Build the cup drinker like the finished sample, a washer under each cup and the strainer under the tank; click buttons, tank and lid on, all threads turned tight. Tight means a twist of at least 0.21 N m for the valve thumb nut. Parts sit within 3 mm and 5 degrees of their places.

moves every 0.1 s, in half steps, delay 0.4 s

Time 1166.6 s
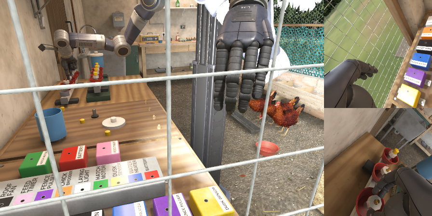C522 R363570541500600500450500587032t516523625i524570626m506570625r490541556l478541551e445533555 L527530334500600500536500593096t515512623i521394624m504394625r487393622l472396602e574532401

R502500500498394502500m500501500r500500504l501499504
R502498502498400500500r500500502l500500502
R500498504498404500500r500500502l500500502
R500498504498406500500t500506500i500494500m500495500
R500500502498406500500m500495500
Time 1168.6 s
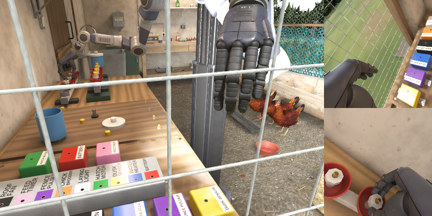C522 R363570540500600499400500504022t514528624i524566625m506566625r490540560l479539554e461536568 L527530334500600500536500593096t515512623i521394624m504394625r487393622l472396602e574532401

R502498504502620500500e412468442
R502496504502620500500
R502496504500620500500t502513497r499501499l500501499
R504496502500588500500
R504496502500538500500
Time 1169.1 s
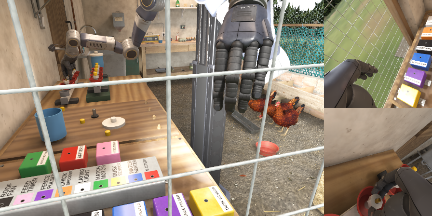C522 R363570540500600500457500590022t515528624i524565625m506566625r491541557l479540552e446534554 L527530334500600500536500593096t515512623i521394624m504394625r487393622l472396602e574532401

R504496502500508500500
hold
Ri499494499m500496499r500501500l500501500
R504496502500500500500t500506498i500497499m500498499
Rt499500500i500500499m500501500r500499500l500499500
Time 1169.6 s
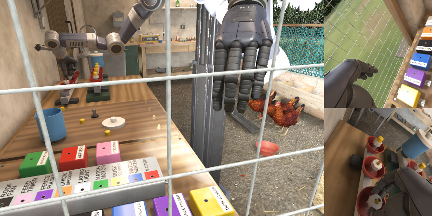C522 R363570540500600500507500600022t516528625i524565625m506566625r490542556l478541551e434527543 L527530334500600500536500593096t515512623i521394624m504394625r487393622l472396602e574532401

R502498502500472500500t500498500i500501500m500502500r500499500l500499500
R502498502500428500500t500497500i499503500m500503500e545530549
R502498502500398500500t500497500i500504500m500504500
R502500502500390500500t499494500i500505500m500505500r500499502l501500501
R502500500500390500500t499496500i500504500r500499506l501499503e578530557
R502500500500390500500l501498504
